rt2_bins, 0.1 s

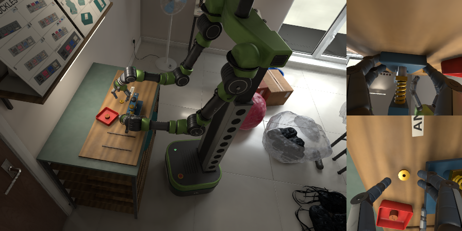R 605 -189 939, -1 0 -100, -96 29 0, 56, tips 0 -37 146, 12 36 147, -12 36 147. L 548 -28 915, -22 -69 -69, 96 -29 -2, 80, tips 0 47 145, 12 -53 146, -12 -46 146. Base. Camera 558 919 2082, -19 -62 -76, -98 17 11

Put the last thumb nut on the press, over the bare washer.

0 128 128 128 128 128 128 142 128 128 128 128 128 128 128 128 128 128 128 128 128 128 128 124 128 128 128 128 128 128 128 128 128 128 128 128
